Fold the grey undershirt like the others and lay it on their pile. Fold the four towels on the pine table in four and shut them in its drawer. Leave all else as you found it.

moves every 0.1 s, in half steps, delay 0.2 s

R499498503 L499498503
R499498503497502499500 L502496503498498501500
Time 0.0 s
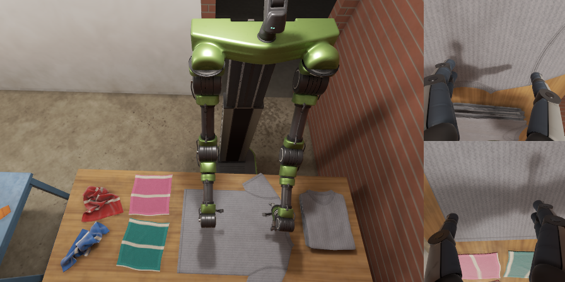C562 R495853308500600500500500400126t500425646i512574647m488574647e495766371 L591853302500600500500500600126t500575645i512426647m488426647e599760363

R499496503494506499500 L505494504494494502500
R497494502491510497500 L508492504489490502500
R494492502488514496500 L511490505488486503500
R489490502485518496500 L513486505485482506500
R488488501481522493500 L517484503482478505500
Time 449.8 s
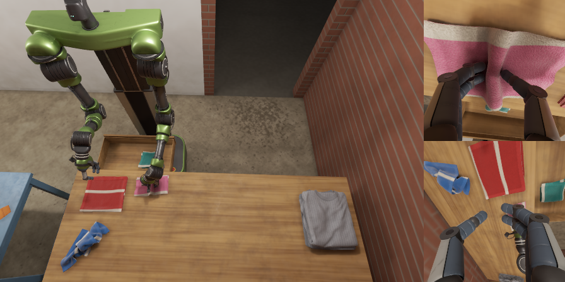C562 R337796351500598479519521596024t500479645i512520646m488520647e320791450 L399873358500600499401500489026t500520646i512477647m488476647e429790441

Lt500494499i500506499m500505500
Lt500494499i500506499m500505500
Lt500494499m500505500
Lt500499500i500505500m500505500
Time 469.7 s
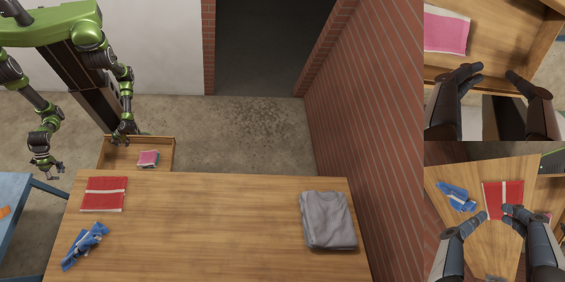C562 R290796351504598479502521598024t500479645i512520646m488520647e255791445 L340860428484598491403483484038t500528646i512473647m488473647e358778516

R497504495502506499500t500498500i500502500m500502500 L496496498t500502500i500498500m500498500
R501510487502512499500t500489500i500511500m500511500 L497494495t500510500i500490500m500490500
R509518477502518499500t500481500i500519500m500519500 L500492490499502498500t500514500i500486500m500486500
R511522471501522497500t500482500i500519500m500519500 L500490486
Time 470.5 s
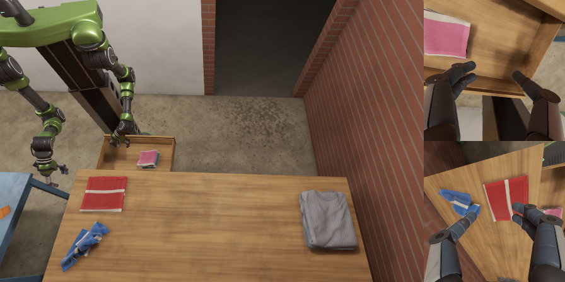C562 R291801345503598480517519597064t500459645i512540646m488540647e257791441 L340859425485599491402484486064t500541646i512460647m488460647e360778515

R521542457504542495500 L492482467499504496500
R522542458504544495500 L491482465499504496500
R525542462504542495500 L490482463498504497500
R524542464506542494500 L488480460498504497500
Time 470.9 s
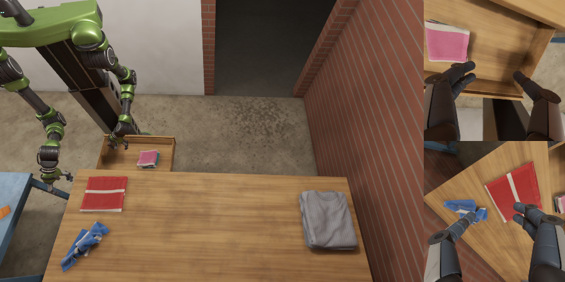C562 R294808338501598482541516590065t500458645i512541646m488541647e261790433 L339856420488599491402486488065t500542646i512459647m488459647e362780511

R524542467506542494500 L488480460498504497500
R525542469504544495500 L486480458498504497500
R527544472504544495500 L484480458497504495500
R531544474504544495500 L482480456497504495500
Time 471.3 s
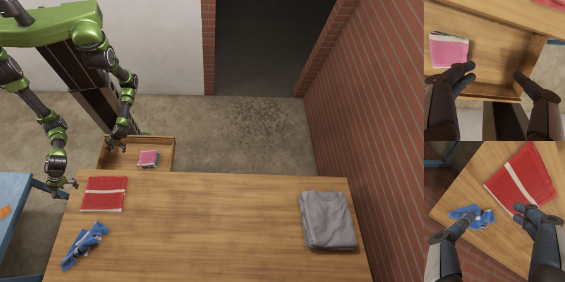C562 R299815331501599485562511577065t500458645i512541646m488541647e267788425 L337853413489599490401488490065t500542646i512459647m488459647e365783506

R535546476504542495500 L481478455497504495500
R538548477504542495500 L479478454497504495500
R538550477504542495500 L475478449497504495500
R539548479504542495500 L471478447497504495500
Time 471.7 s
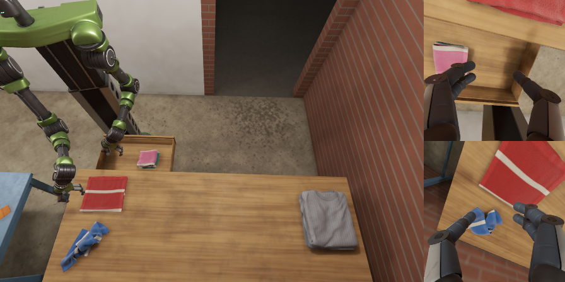C562 R304823326500599488580507559065t500458645i512541646m488541647e272785417 L334849405492599488401491493065t500542646i512459647m488459647e367786499

R538546481504542495500 L471478443495504496500
R539544486503544493500 L470478438494504494500
R537542490504544495500 L470480434494504494500
R534536494502542496500 L469484429496504493500
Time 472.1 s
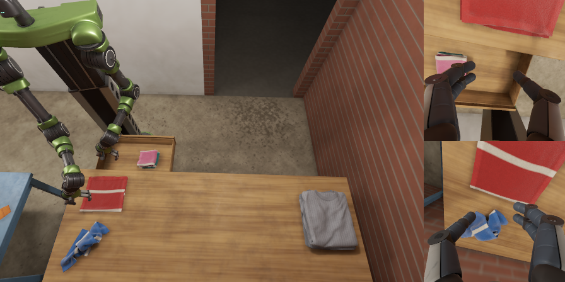C562 R311832323500599490593504537065t500458645i512541646m488541647e279780408 L330846395495599486400494495065t500542646i512459647m488459647e367788490

R529530497502536496500 L470486424497504495500
R527526501502530496500 L472488420497504495500
R523522501503524498500 L477490419
R518516502502518499500 L478492425498502497500
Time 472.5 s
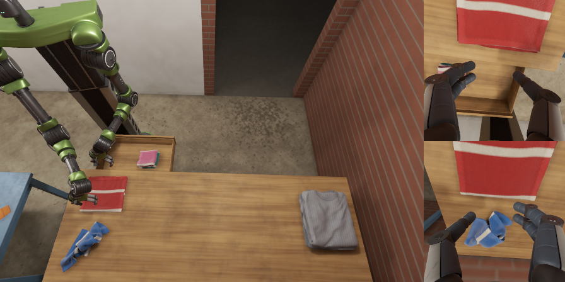C562 R317839321500600491599501514065t500458645i512541646m488541647e285774400 L325843383498599484400497498065t500542646i512459647m488459647e366791478

R516510502502514499500 L482494435498502497500
R511508502502512499500 L486496447
L490496468
R502500503 L495498486
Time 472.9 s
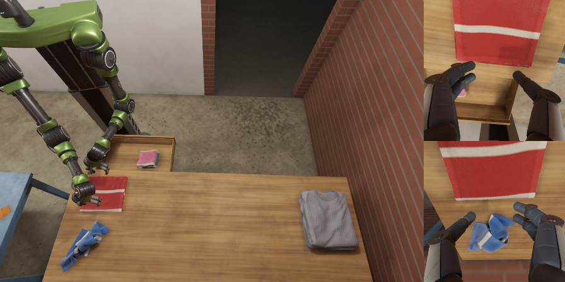C562 R320842321500600492600500503065t500458645i512541646m488541647e289769396 L321842370500599483400500499065t500542646i512459647m488459647e362791464

hold
hold
hold
hold
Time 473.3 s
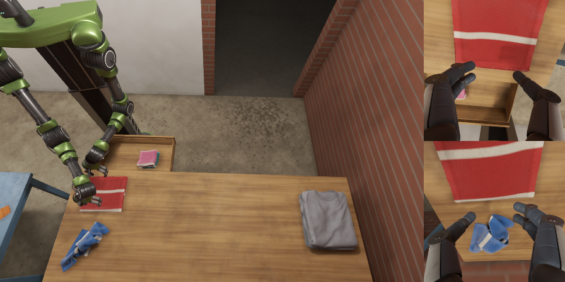C562 R321842321500600493600500501065t500458645i512541646m488541647e290768395 L321842367500598483400500500065t500542646i512459647m488459647e361791460

hold
hold
L500500500
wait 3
R499500503 L499500503
R499508503e501506497 L499508503e499510498
R498524501e501522497 L499524503e499526498
R498542501e502540496 L499544503e499542498
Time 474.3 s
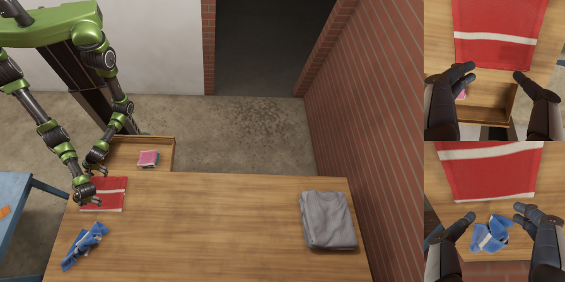C562 R321842321500600493600500501065t500458645i512541646m488541647e290768395 L321842367500598483400500499065t500542646i512459647m488459647e361791460

R498558501e502548496 L498558501e499552498
R499564503e504550495 L498564501e499554498
R499560503e502550496 L498560501e498554497
R499554503e502550496 L499554503e499554498
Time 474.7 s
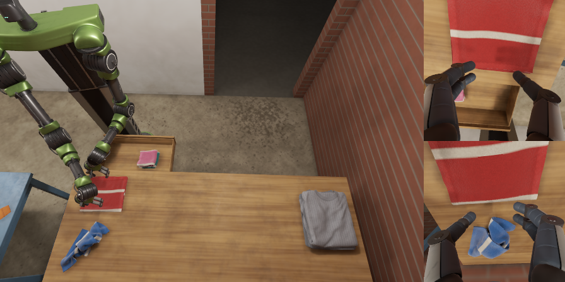C562 R321848321500600493600500501065t500458645i512541646m488541647e290773394 L321849367500598483400500499065t500542646i512459647m488459647e361797460

R498544501e499552498 L499544503e499554498
R498530501e498546501 L499530503e499544496
hold
R499502503
